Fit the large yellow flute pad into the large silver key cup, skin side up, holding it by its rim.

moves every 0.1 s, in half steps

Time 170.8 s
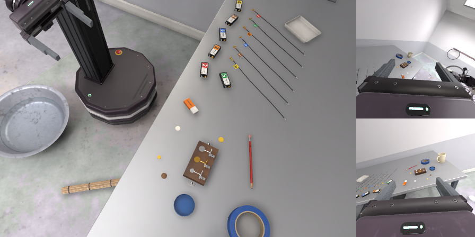C564 R443610354582529450445511417110e369531352 L527573434499506400406466498110e489589565

R499498502500500500460 L499498502
R507504498500500500460
R522512494501500503460
R542524487503502508500 L497500503
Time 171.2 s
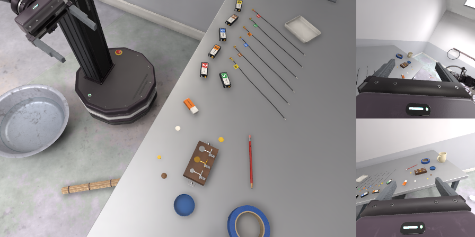C564 R447612353581530450445510417099e370532351 L527573434499506400406466498110e489589565

R558532478504502510460
R570538474504502510460e528524479
R580542472506504511460e541530473 L499498502
R583544470507504514463e533532483
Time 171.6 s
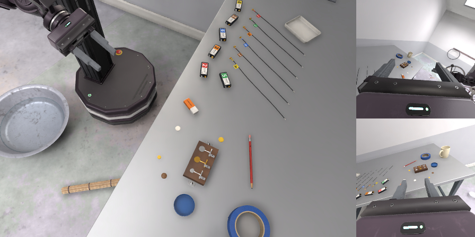C564 R464622346577539450442509419041e376538347 L527573434499506400406466498110e488589565

R583542470507504514500
R583540470506502513500
R582542472506502513500
R583540470506504513500
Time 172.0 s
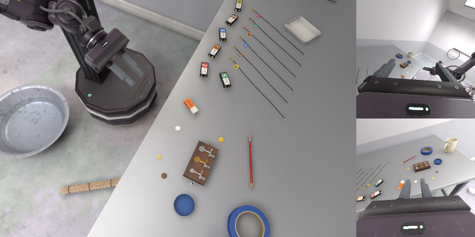C564 R480630340573547450440508420026e383545344 L527573434499506400406466498110e488589565

R583540470507504514500
R583540470507502514500
R583540470506502513500
R583542470506504513500
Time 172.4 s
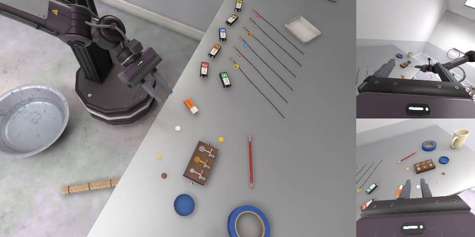C564 R502641332565557451437505422026e396552341 L527573433499506400406466498110e488589565

R582542472507504514500e580530493
R580542472507502514500e587528498
R582542472506502513500e588530505
R580542472506502513500e592536513
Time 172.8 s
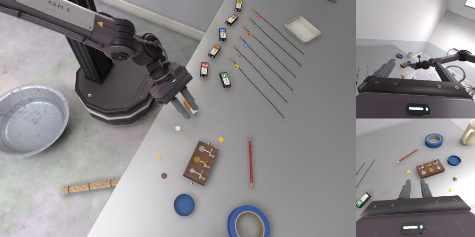C564 R521651325558566452435503424026e414559340 L527573433499506400406466498110e488589565

R580544472507504514500e597534521
R578546471506504511500
R578548471506502511500
R566550475504502510500
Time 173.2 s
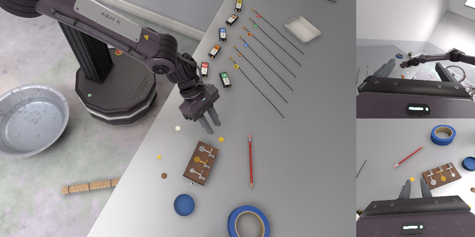C564 R539662318551573454433501426026e435567347 L527573434499506400406466498110e488589565

R553544480
R536536486
R516526491
R504516495
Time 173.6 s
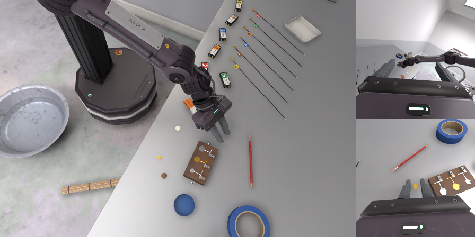C564 R546669315550574454432500426026e448574356 L527573434499506400406466498110e488589565

hold
hold
hold
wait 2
R496496505
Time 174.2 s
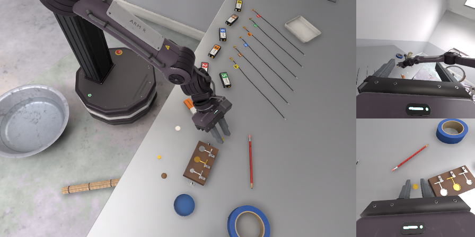C564 R546670315550574454433500426026e448574357 L527573434499506400406466498110e488589565

hold
hold
R498498499
R500510500
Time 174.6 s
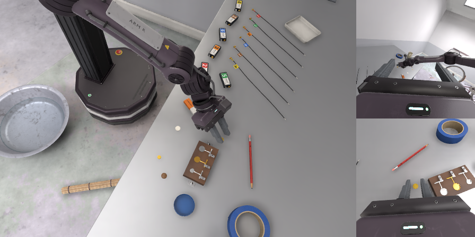C564 R546670315550574454433500426026e448574356 L527573434499506400406466498110e488589565

R501522503
R500522504
R499514502
R497508501
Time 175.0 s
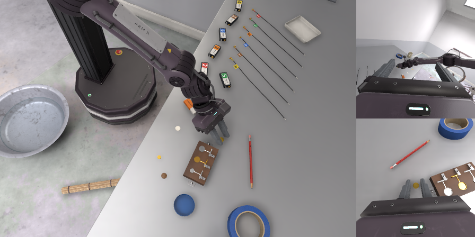C564 R546675315550574454433500426026e451577360 L527573434499506400406466498110e488589565

R497506501
hold
hold
R496498500
hold
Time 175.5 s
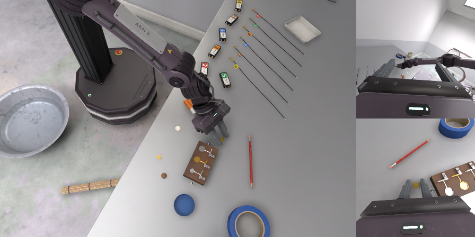C564 R546676315550574454433500426026e452578361 L527573434499506400406466498110e488589565

hold
hold
R496498500
hold
hold
R496500500
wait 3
R496498500
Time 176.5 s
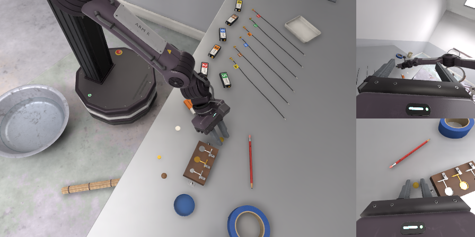C564 R546676315550573454433500426026e451578361 L527573434499506400406466498110e488589565

R496496500
hold
hold
hold
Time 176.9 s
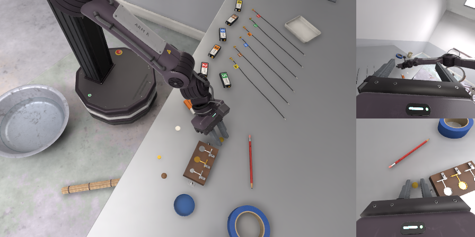C564 R546676314550574454433500426026e451578361 L527573434499506400406466498110e488589565

R499496502500500500489
hold
hold
hold
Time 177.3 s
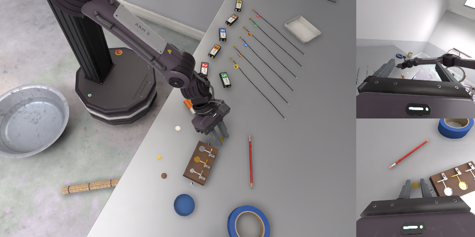C564 R546676315550574454433500426019e451578361 L527573434499506400406466498110e488589565

hold
R497496503500500500497
hold
R497498501
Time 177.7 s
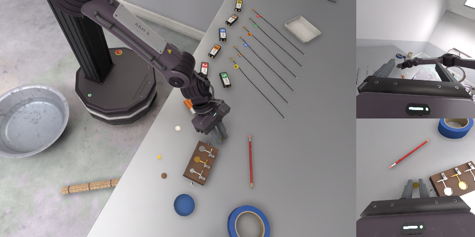C564 R546675315550574454433500426017e451578361 L527573434499506400406466498110e488589565

R497498501
hold
hold
R496486500
R494474500
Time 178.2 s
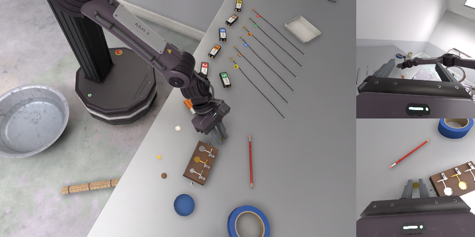C564 R546675315550574454432500426017e451577360 L527573434499506400406466498110e488589565

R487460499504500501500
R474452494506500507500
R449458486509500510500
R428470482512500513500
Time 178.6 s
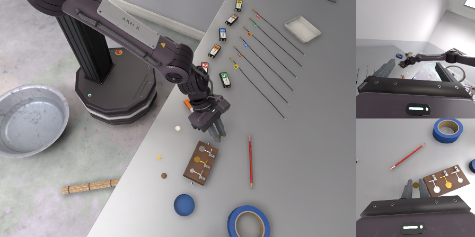C564 R540666313546578457432500426017e443570352 L527573434499506400406466498110e488589565

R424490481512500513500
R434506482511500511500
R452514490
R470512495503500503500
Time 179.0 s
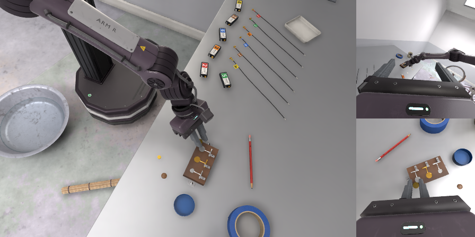C564 R526666309541584463432500426017e435567346 L527573433499506400406466498110e488589565

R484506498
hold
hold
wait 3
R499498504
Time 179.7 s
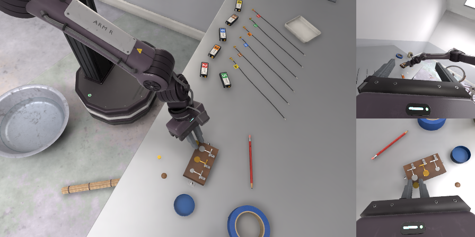C564 R524667308540584464432500426017e434567346 L527573434499506400406466498110e488589565

hold
R499498502
hold
hold
R509500495
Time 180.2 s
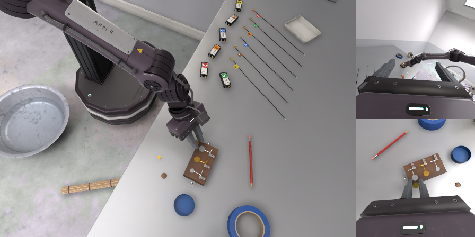C564 R525667309540584464432500426017e434567346 L527573434499506400406466498110e488589565

R515504489
R517506490
R513506490
R507506494
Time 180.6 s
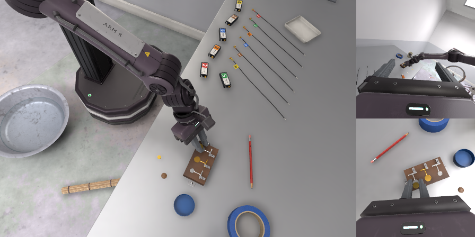C564 R528669306540584464432500426017e439569349 L527573434499506400406466498110e488589565

R503504497
R501502498
R501500498
hold
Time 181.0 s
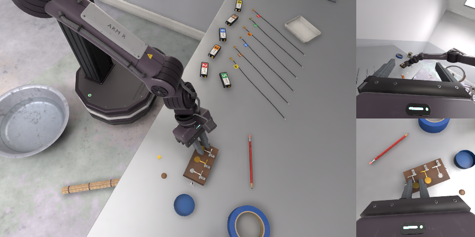C564 R529670305540584464432500426017e440570350 L527573434499506400406466498110e488589565

R502498501
R500498500497498497500
R500498500493500491500
R497498501491500490500
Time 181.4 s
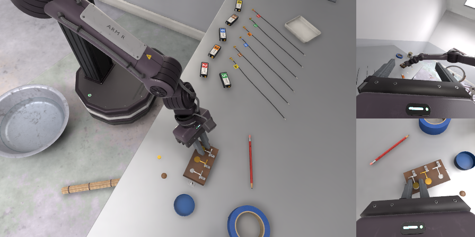C564 R530670305541583462433500426017e439570350 L527573434499506400406466498110e488589565

R497498503491500490500
hold
hold
hold
R497498503
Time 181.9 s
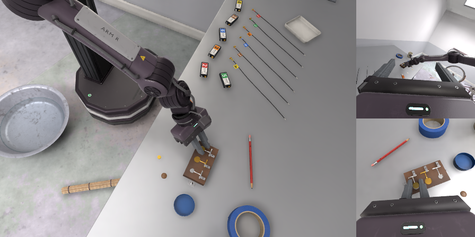C564 R529670305546579458433500426017e437571349 L527573434499506400406466498110e488589565

hold
R497498503
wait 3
R499498504500500500510
R499498504500500500507
hold
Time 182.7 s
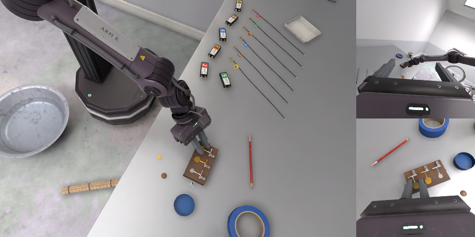C564 R529670305546579458432500426017e436571349 L527573434499506400406466498110e488589565

hold
hold
hold
hold
hold
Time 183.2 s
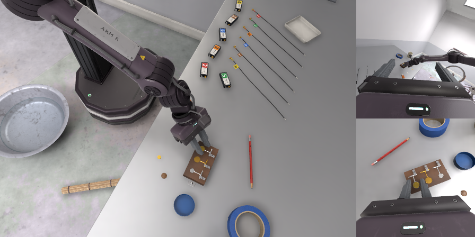C564 R529670305546579458433500426024e436571349 L527573434499506400406466498110e488589565

R497484501
R495468502500500500536
R488450508
R482438519
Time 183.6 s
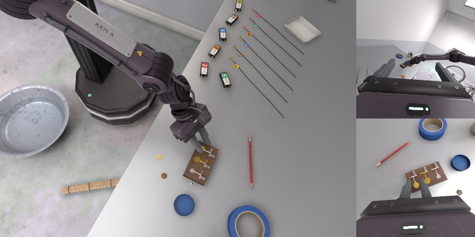C564 R528664306546579459433500426024e433567346 L527573434499506400406466498110e488589565

R472428528
R463426535
R460432536
R461444534
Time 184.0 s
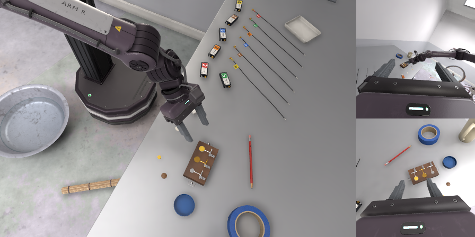C564 R522651311546579458433500426059e420559341 L527573434499506400406466498110e488589565

R469458529
R479472522
R489488513
R496496505
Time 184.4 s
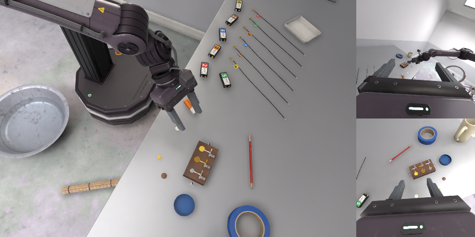C564 R516643317546579458433500426060e414556339 L527573434499506400406466498110e488589565

hold
hold
hold
hold
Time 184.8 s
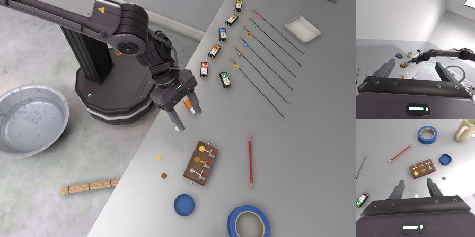C564 R516643317546579459433500426060e414556339 L527573433499506400406466498110e488589565

hold
hold
hold
hold
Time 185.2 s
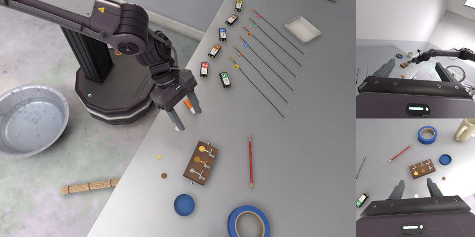C564 R516643317546579459433500426060e414556339 L527573434499506400406466498110e488589565

done
